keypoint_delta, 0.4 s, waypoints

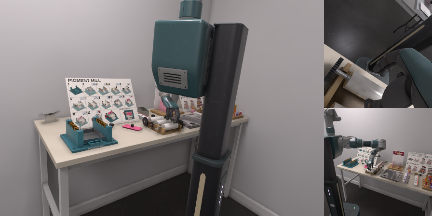R 88 336 1119, 1 100 0, 64 -1 -77, 52, tips 15 14 125, 24 80 126, 6 81 126, -10 41 66, -21 39 60. Base. Camera 1213, 2 24 97, 100 -9 0

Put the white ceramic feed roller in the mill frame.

R499534499498500504504500497t500500500i500500500m500500500r500500500l500500500 B500500500
